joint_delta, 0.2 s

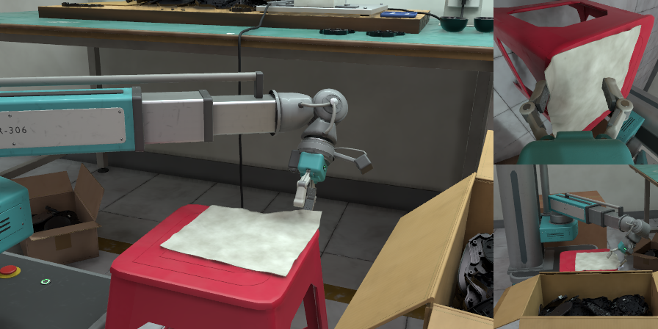R joints 57 98 98 -33 -111 28, 294 -565 484, -62 2 -78, -78 2 62, 60. Torso joints 137. Camera -539 -773 863, 88 33 -33, 36 -93 1

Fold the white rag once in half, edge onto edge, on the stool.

R497502502515504506468
